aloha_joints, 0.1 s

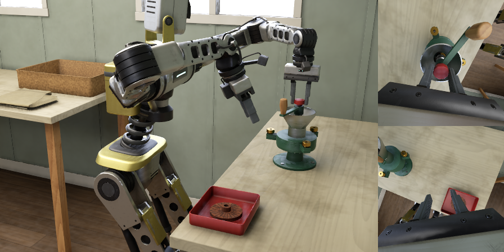R joints 129 55 -104 130 101 -72 -135, 379 -141 1064, 36 21 -91, 50 -86 0, 46. L joints 116 42 -107 94 110 -90 140, 464 198 1026, 0 0 -100, -100 -1 0, 34. Torso joints 375. Base. Camera 637 -1287 1425, -34 88 -32, 93 36 0
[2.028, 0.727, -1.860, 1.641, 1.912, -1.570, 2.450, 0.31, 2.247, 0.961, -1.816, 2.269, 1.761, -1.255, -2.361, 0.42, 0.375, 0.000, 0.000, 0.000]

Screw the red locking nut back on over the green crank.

[2.019, 0.728, -1.845, 1.638, 1.907, -1.582, 2.068, 0.20, 2.249, 0.960, -1.814, 2.267, 1.765, -1.257, -2.362, 0.42, 0.374, 0.000, 0.000, 0.000]
